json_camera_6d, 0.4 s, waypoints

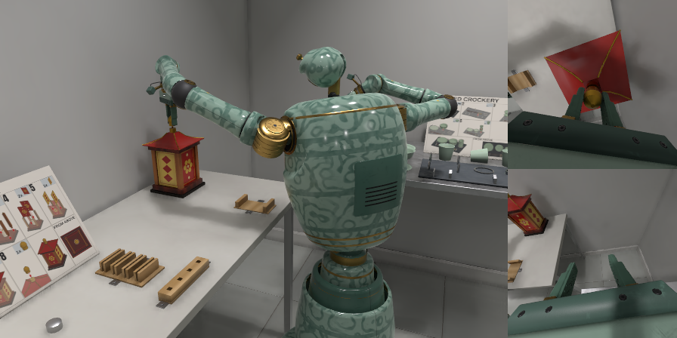R 360 -267 1842, -75 46 47, 34 -33 88, 58. L -323 -188 1629, 2 94 33, -56 -27 79, 30. Base. Camera 649, -2 -94 -33
{"right": {"position": [0.360, -0.267, 1.842], "rotation": [-0.561, -0.823, -0.095, 0.340, -0.333, 0.879], "gripper": 0.058}, "left": {"position": [-0.323, -0.188, 1.629], "rotation": [-0.831, 0.200, -0.519, -0.556, -0.265, 0.787], "gripper": 0.030}, "base": [0.000, 0.000, 0.000]}

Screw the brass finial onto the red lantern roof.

{"right": {"position": [0.360, -0.267, 1.842], "rotation": [-0.559, -0.825, -0.086, 0.346, -0.327, 0.879], "gripper": 0.058}, "left": {"position": [-0.323, -0.179, 1.632], "rotation": [-0.831, 0.201, -0.519, -0.556, -0.266, 0.788], "gripper": 0.000}, "base": [0.000, 0.000, -0.001]}
